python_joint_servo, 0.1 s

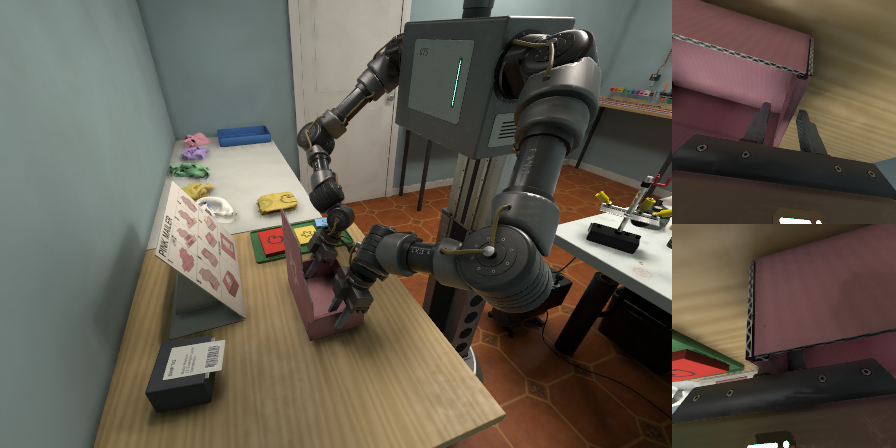R joints 50 11 -104 85 -37 -65 138, 470 -45 27, 53 0 -85, -1 100 0, 9. L joints 47 35 -91 102 -40 -55 129, 458 179 58, 41 -9 -91, 0 100 -9, 37. Torso joints 904. Base. Camera 645 684 667, -29 -80 -53, -94 35 0
right.servo_j([0.869, 0.186, -1.818, 1.479, -0.639, -1.141, 2.412])
right.gripper.move(0.009)
left.servo_j([0.817, 0.613, -1.592, 1.782, -0.690, -0.953, 2.254])
left.gripper.move(0.037)
torso.move(0.904)
base.move(0.000, 0.000, 0.000)

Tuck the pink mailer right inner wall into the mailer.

right.servo_j([0.872, 0.182, -1.839, 1.476, -0.616, -1.150, 2.411])
right.gripper.move(0.008)
left.servo_j([0.877, 0.672, -1.474, 1.830, -0.967, -0.689, 2.373])
left.gripper.move(0.070)
